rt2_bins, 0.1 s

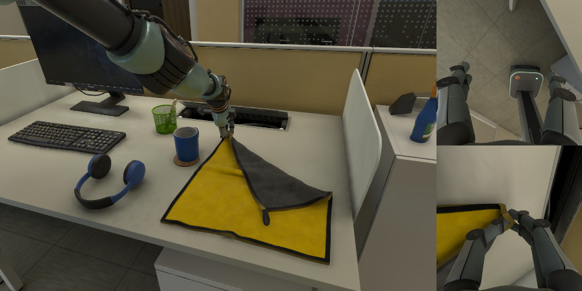R 457 -743 797, 32 -36 -87, 65 -59 48, 0, tips 0 -7 146, 12 5 148, -12 5 147. L 544 237 902, 0 0 -100, 0 -100 0, 126, tips 0 75 145, 12 -74 147, -12 -74 147. Camera -318 -329 1272, 77 -37 -52, -45 -89 -3

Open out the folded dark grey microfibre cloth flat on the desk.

0 129 128 126 126 128 130 255 128 122 131 128 134 130 128 134 130 128 128 128 128 128 128 0 128 128 128 128 128 128 128 128 128
